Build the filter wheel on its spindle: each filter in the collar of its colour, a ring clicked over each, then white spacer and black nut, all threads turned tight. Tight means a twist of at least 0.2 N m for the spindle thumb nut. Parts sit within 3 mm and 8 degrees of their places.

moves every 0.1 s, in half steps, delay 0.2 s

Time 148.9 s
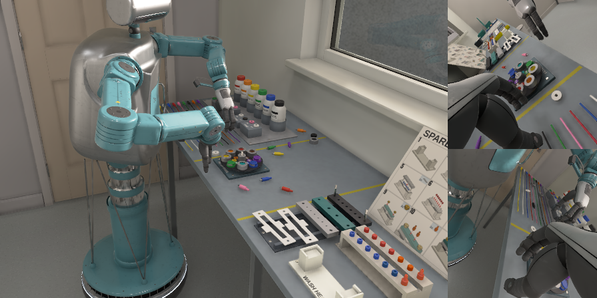C527 R493668544500600500501500600042t515518624i524575625m507575625e441607477 L507663616501600500459500591055t515488624i524418626m506418625e493611709

L468500609e405484590
L468500609e393480586
L468500609e384478575
L466502608
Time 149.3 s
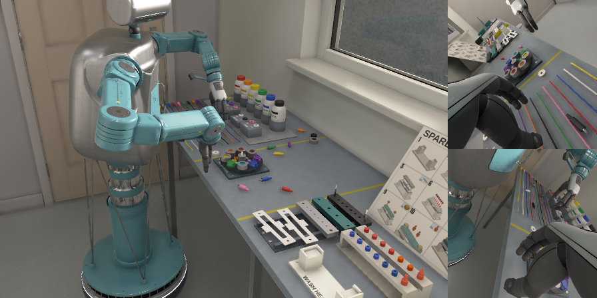C527 R493668544500600500501500600042t515518624i524575625m507575625e441607477 L501663640501600500459500591055t515488624i524418626m506418625e476609729

L466504608
L468508609
L469514607
L470526606
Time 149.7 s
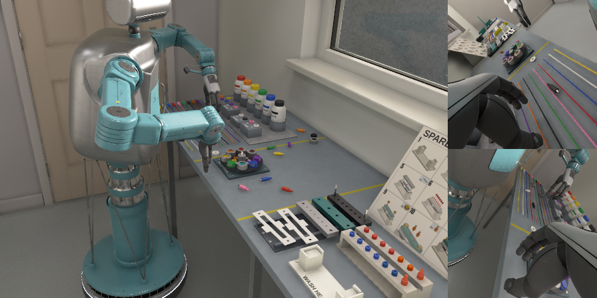C527 R493668544500600500501500600042t515518624i524575625m507575625e441607477 L494664662500600500459500591055t515488624i524418626m506418625e451605744

L471538597
L479546568
L490546539
L497530515
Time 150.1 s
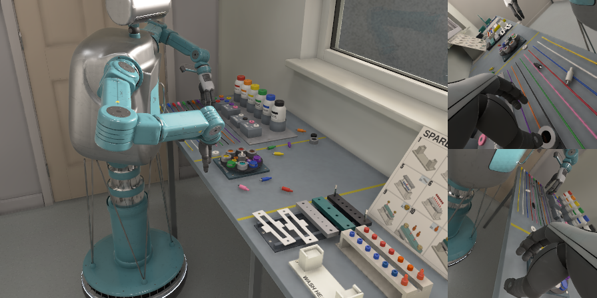C527 R493668544500600500501500600042t515518624i524575625m507575625e441607477 L488670683500600500458500591055t515488624i524418626m506418625e427601747

L499510504500500500500
hold
L500500500
hold
